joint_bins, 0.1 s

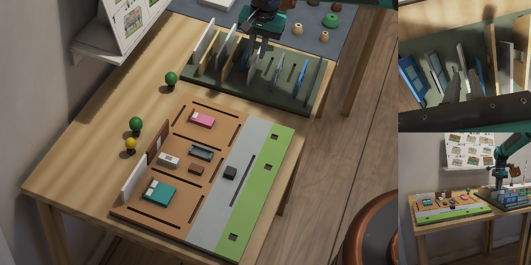R joints 32 6 104 0 69 73, 606 -342 851, 0 0 -100, 96 -27 0, 18. Camera 702 811 1830, 2 -66 -75, -99 -9 5

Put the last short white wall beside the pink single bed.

128 129 130 128 125 128 42
